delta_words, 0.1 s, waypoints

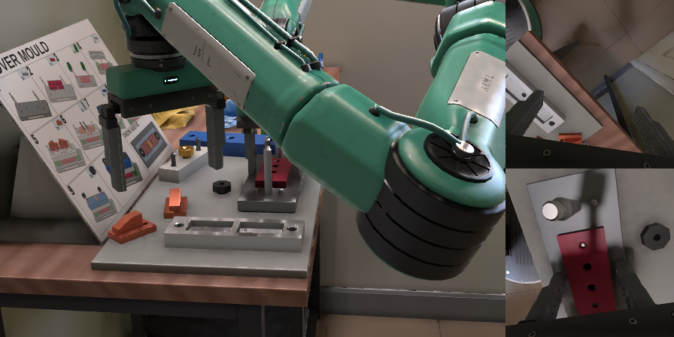R 22 400 1102, 1 100 -1, -99 1 15, 63. L -105 273 760, 0 100 0, -86 0 -52, 110. Base. Camera 1298, -1 34 94, 100 3 0

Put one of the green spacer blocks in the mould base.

R right 1 up 6 away 1 tipaway 0 L left 1 down 1 near 1 tipaway 0 B500500500
